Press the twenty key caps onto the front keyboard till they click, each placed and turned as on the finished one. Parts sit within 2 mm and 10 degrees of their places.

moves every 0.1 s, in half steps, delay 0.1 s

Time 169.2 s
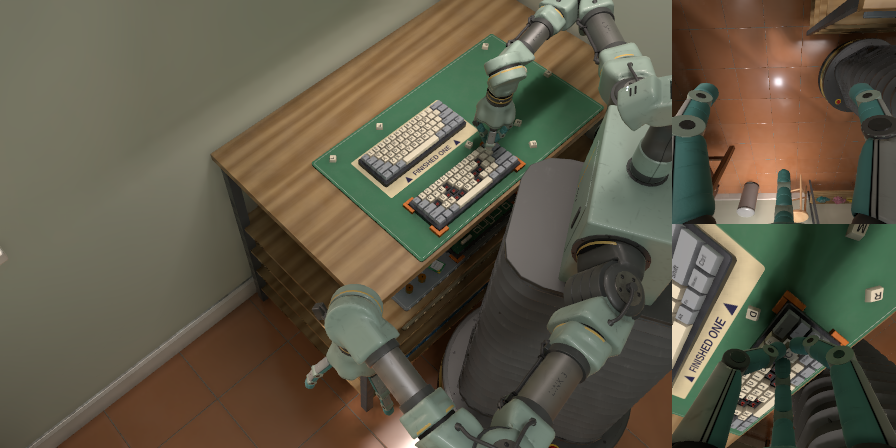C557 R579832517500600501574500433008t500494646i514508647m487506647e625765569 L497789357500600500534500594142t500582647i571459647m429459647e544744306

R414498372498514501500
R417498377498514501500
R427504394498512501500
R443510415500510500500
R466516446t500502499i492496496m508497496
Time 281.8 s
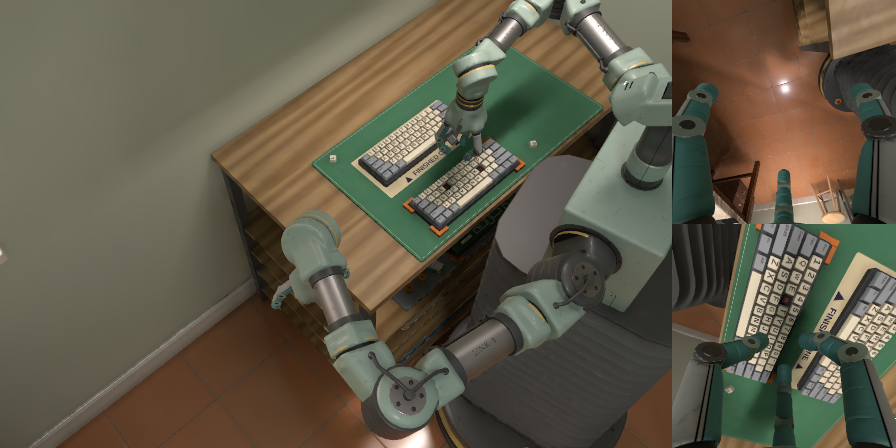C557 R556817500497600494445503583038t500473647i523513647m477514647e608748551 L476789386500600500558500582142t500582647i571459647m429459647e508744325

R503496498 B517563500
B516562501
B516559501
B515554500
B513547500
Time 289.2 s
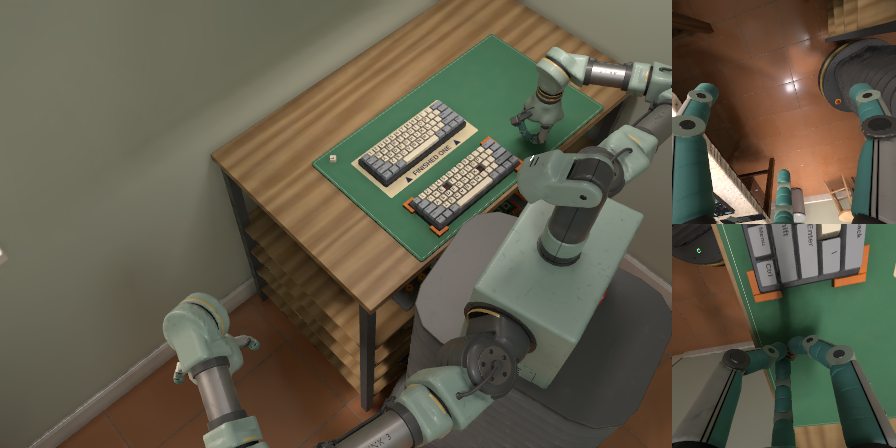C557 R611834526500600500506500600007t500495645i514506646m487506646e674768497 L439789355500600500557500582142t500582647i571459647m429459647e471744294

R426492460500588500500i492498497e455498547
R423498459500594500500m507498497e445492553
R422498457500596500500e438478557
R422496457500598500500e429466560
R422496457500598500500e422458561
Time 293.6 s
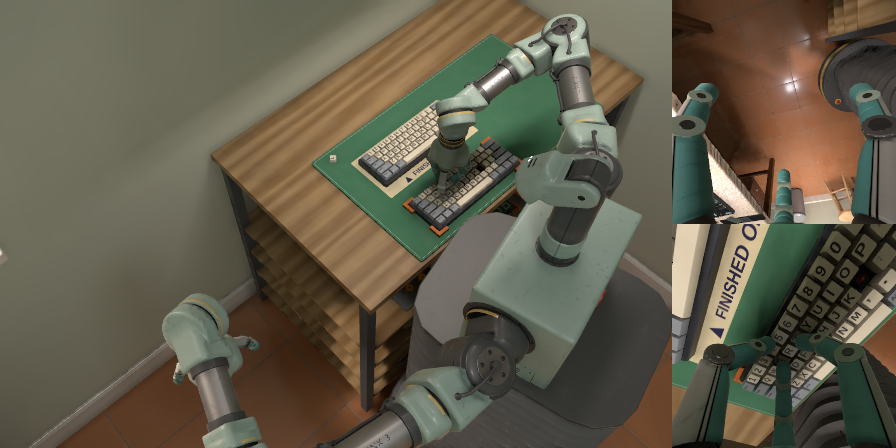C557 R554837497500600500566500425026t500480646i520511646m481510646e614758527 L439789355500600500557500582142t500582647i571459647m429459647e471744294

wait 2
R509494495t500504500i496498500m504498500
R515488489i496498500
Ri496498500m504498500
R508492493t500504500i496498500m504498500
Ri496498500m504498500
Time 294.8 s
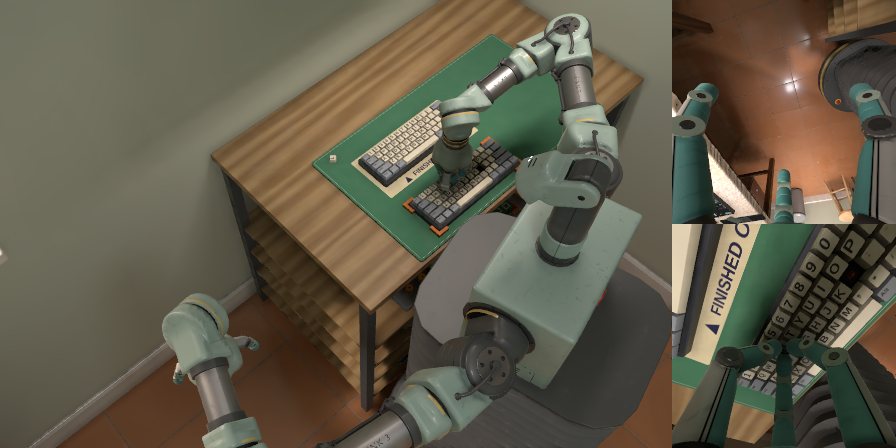C557 R555836495500600500566500425005t500490646i509505647m491505647e615758527 L439789355500600500557500582142t500582647i571459647m429459647e471744294

R502524499t500504501i495497500m504497500e489504502
R503532501t500505500m504498500
R503534501500498500500t500508496i490495495m509495495
Rt500520488i476487483m523488483
Rt500529478i465481468m533482469
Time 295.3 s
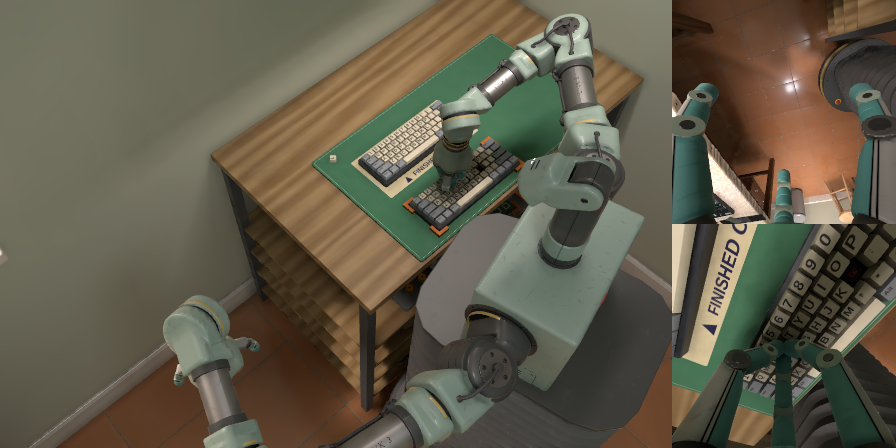C557 R555837495499600501566501425000t500492647i506503646m494503646e614758527 L440789354500600500557500582142t500582647i571459647m429459647e471744294

Rt500530477i465480467m534481467
Rt500529478m533481468
R506526499t500528479i467481469m532481469
R506510499t500518487i477487481m523487481
R503492501t500497497i499500496m500500496
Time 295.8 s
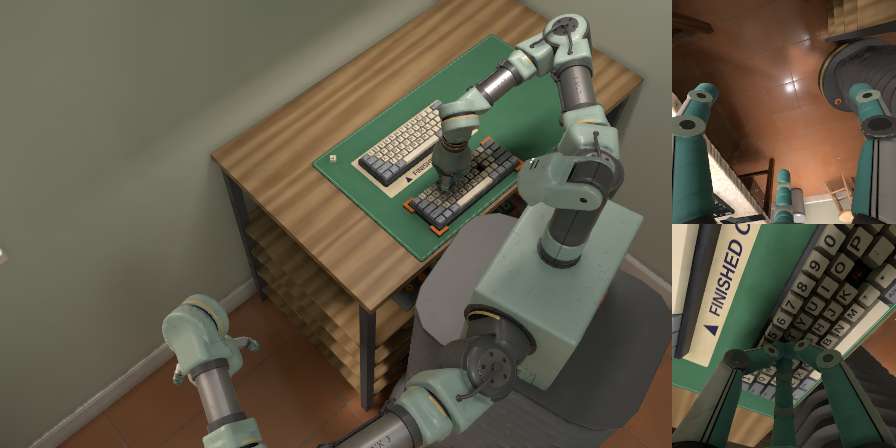C557 R555838495499600501566501425000t500494646i505502645m495503645e614758527 L439789354500600500557500582142t500582647i571459647m429459647e471744294

R493474504499496498500t500483500i516510502m484510502
R478458510500492500500t500481501i518511502m482511502
R449460520501484502500
R420476530501474502500
R391490540500466500500
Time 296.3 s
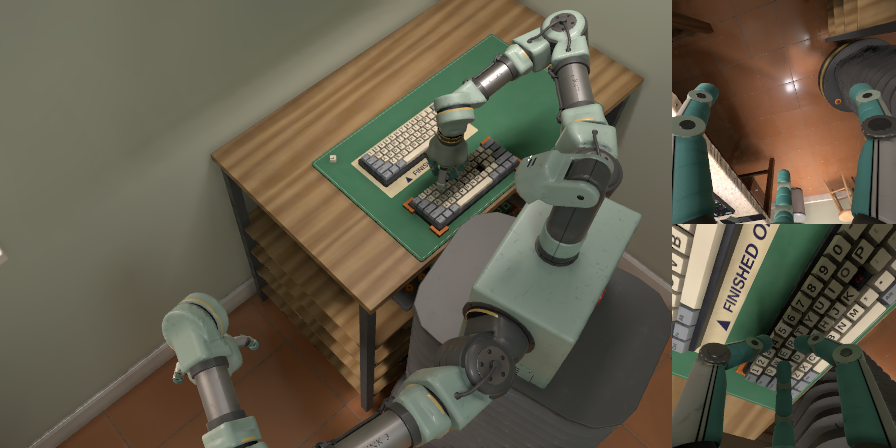C557 R550833498500600500571500429034t500474646i522512646m478512646e609755527 L439789355500600500557500582142t500582647i571459647m429459647e471744294

R375498547500462500500
R368500551500460500500
R366498552499458503500e385488481
R368496551499458503500
R368496551501458502500
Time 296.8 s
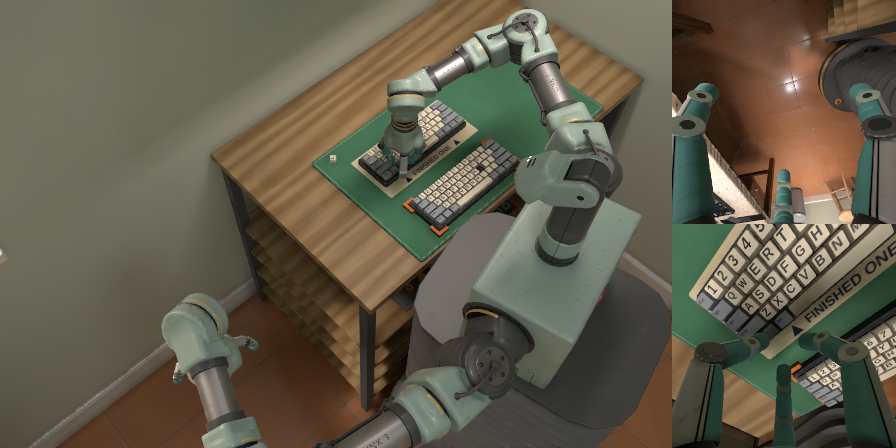C557 R522832508501600500588499453037t500473646i523513646m477513646e584752525 L439789355500600500557500582142t500582647i571459647m429459647e471744294

R368496551501458502500
R368502551501458502500
R374516550501460502500
R387534545501464502500
R416544535501472502500
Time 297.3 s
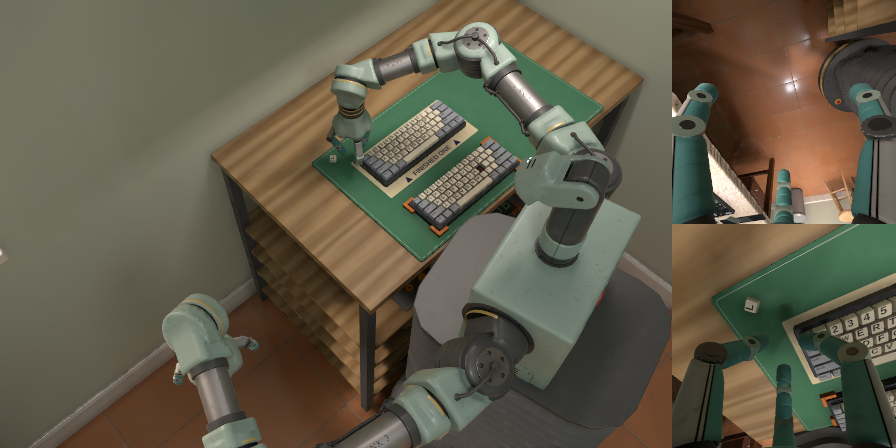C557 R493834519501600499598499482037t500473646i523513646m477513646e558756513 L439789355500600500557500582142t500582647i571459647m429459647e471744294

R445542525501480502500
R476528514
R492512507
hold
R503498501501500502500
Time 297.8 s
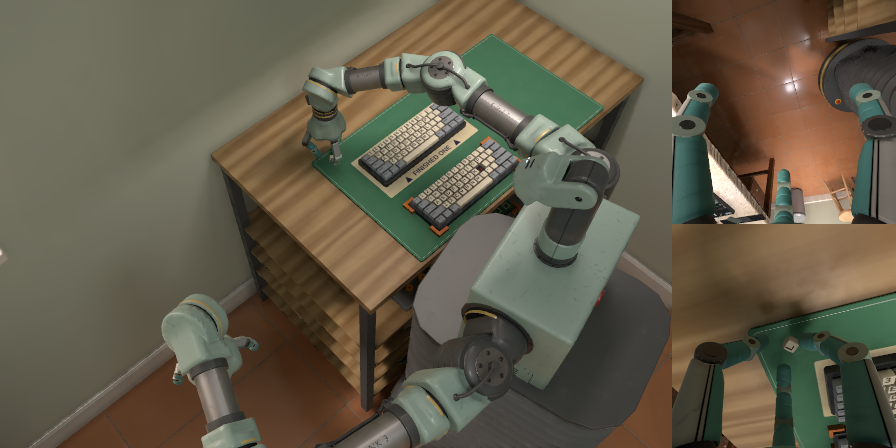C557 R483841523501600500600499494037t500473646i523513646m477513646e549762507 L439789355500600500557500582142t500582647i571459647m429459647e471744293

hold
R504502500t500504500i497499500m503498500
R504514500500498500500t500505500i496498500m504498500
R505524501t500505500
R504522500t500505500i496498500m504498500
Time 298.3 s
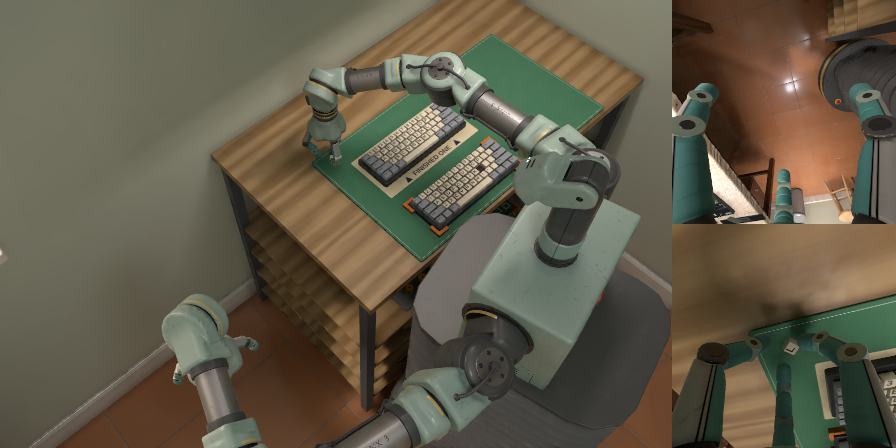C557 R482842523500600500600500495031t500477646i521512646m479512646e548764507 L439789355500600500557500582142t500582647i571459647m429459647e471744293

R504512500501498502500t500505500i496498500m504498500
Rt500505500i496498500m504498500
Rt500505500i496498500m504498500
Rt500505500i496497500m504498500
Rt500505500i496497500m504498500
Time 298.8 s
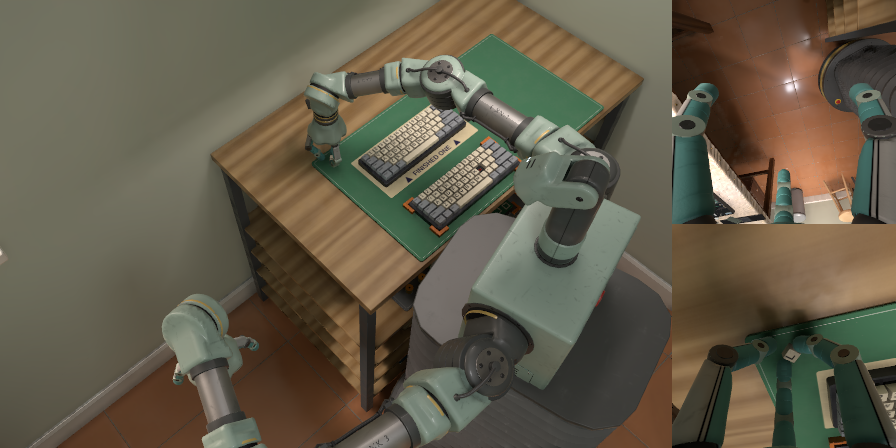C557 R483845523499600500600501496019t500484647i516510647m484509646e549765507 L439789355500600500557500582142t500582647i571459647m429459647e471744293

Rt500505500i495497500m504498500
Rt500505500i499500500m500499500
Rt500505500m500500499
Rt500505500m500501499
Rt500502500i498499499m502500500
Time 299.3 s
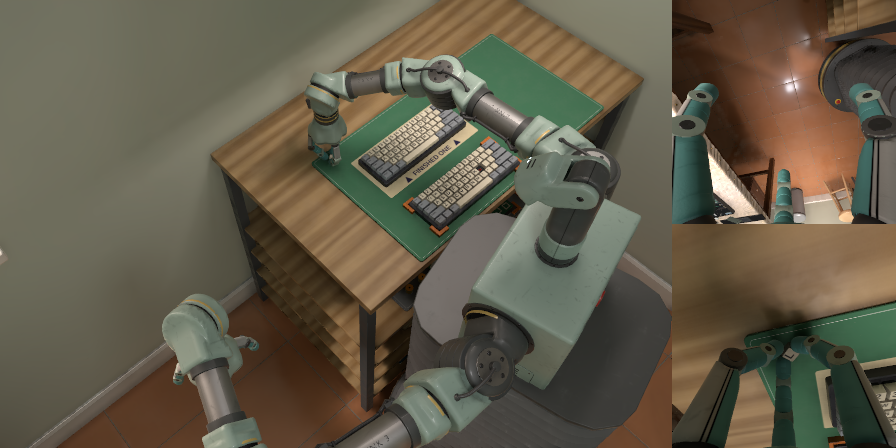C557 R483844524500600501600500496012t500492647i515509647m486508647e549765507 L439789355500600500557500582142t500582647i571459647m429459647e471744294

R503496498t500502498i493496497m506497498
R506476499t500503497i491495496m509495496
R512452497500502500500m508496496
R533432497500508500500
R559430491500514500500m507498497
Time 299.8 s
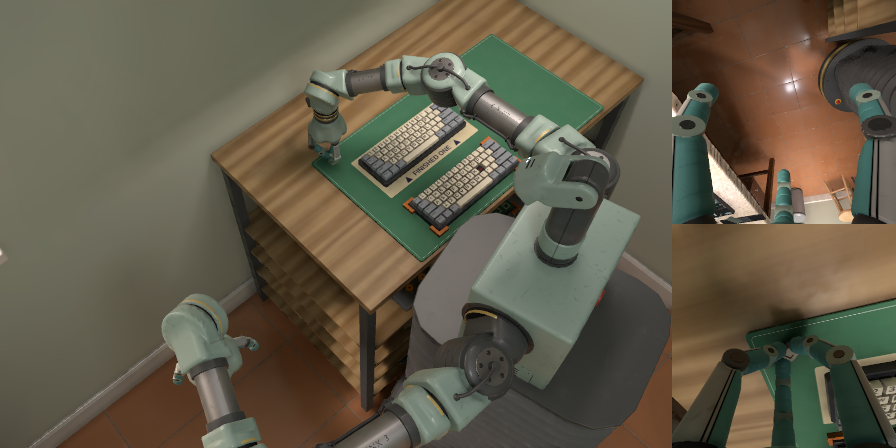C557 R483840523500600500600500495008t500494645i514507646m487506646e551760509 L439789355500600500557500582142t500582647i571459647m429459647e471744293

R597448488500524500500
R626472482500530500500
R645492478497534499500
R650498475497536499500t500502499
R651498477497538499500
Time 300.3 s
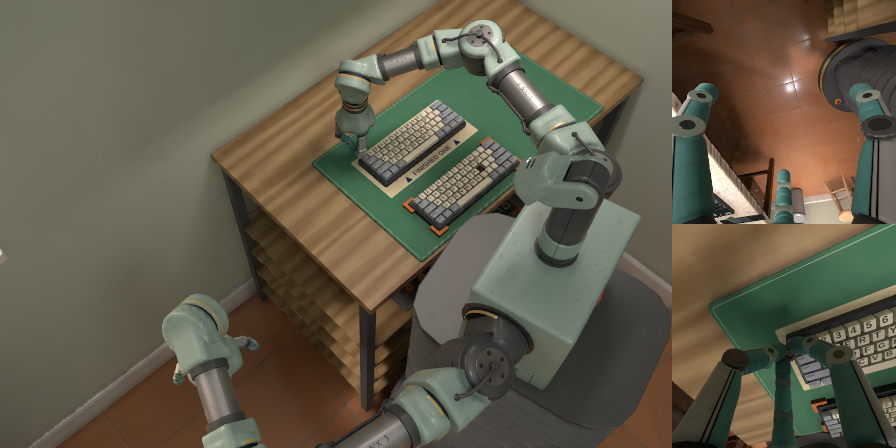C557 R506832520499600501597501476008t500494645i514507646m487506646e577752523 L439789355500600500557500582142t500582647i571459647m429459647e471744293

R653498476499538498500
R653498476499538498500
R652498474499536498500
R653500476499536498500
R651498477499536498500
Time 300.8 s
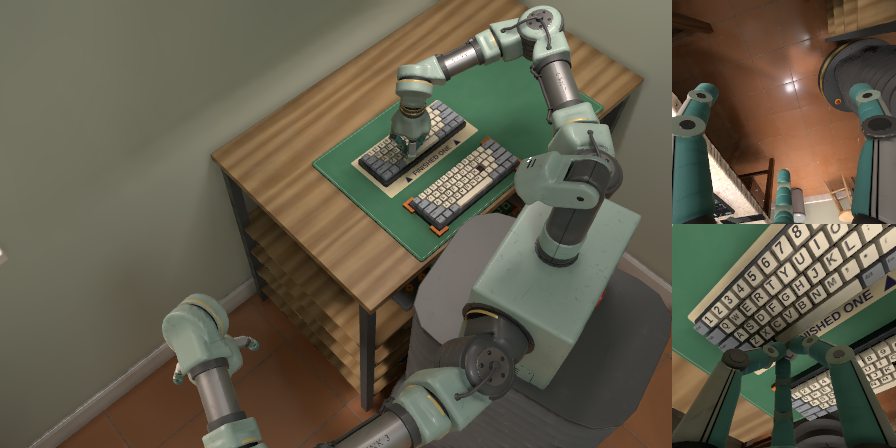C557 R539832515500600500586501449008t500494645i514507646m487506646e609753527 L439789355500600500557500582142t500582647i571459647m429459647e471744294

R651498477500538500500
R645500476500536500500
R627506479500532500500
R601512483499524498500
R564516491499516498500
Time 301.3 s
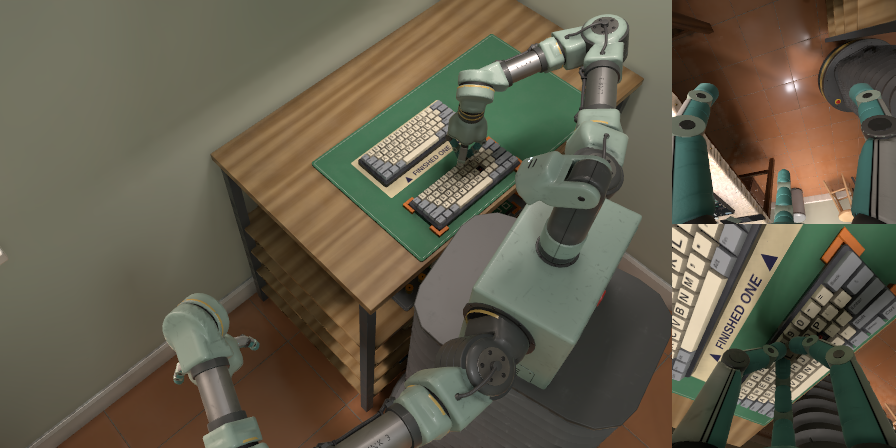C557 R570833511499600501570501428008t500494645i514507646m487506646e640758521 L439789355500600500557500582142t500582647i571459647m429459647e471744294

R534518494
R512512497
hold
Rm508499497
hold
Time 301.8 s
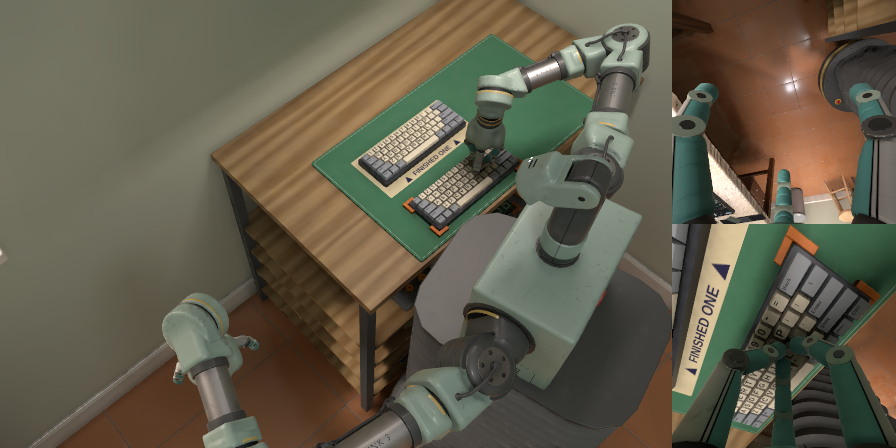C557 R576836510500600500566500425008t500494645i514507646m487506646e643759520 L439789355500600500557500582142t500582647i571459647m429459647e471744294

Ri492497496
Rm507498497
R502500499500502500500
R501504497500504500500
R501506497i492498497
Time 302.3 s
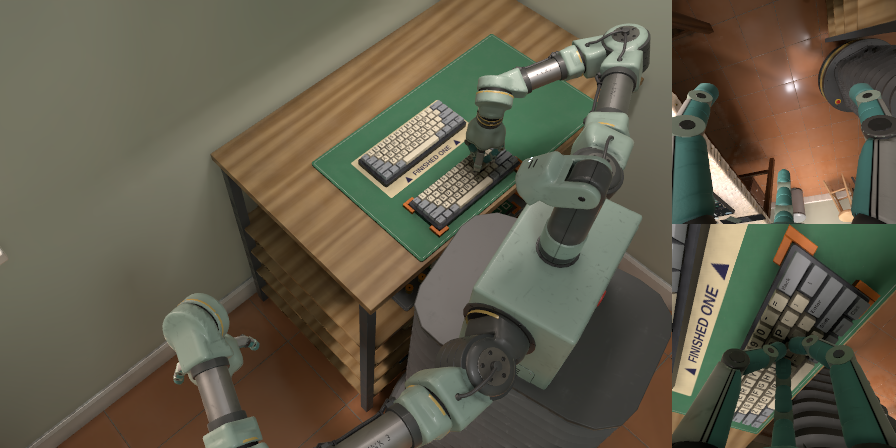C557 R576836510500600500566500425007t500494645i514507646m487507646e643759520 L439789355500600500557500582142t500582647i571459647m429459647e471744294

R501506497
hold
hold
Rt500501499
hold
hold
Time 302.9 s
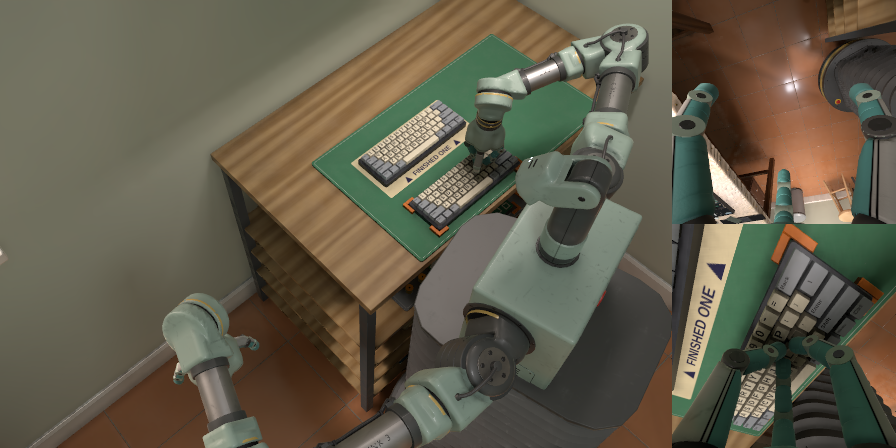C557 R576837509500600500565500424008t500494645i514507646m487506646e643759520 L439789355500600500557500582142t500582647i571459647m429459647e471744294

R500498500
R500498500500498500500
hold
Rt500502500
hold
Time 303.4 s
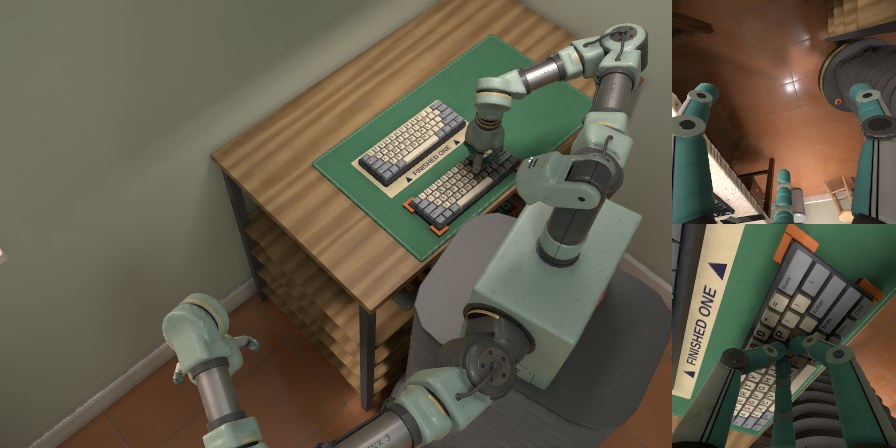C557 R576837510500600500566500424008t500494645i514507646m487506646e643759520 L439789355500600500557500582142t500582647i571459647m429459647e471744294

hold
hold
Rt500501499i494498497m506498497
Ri498499499m502499499
Rt500499500i501500500m499500500
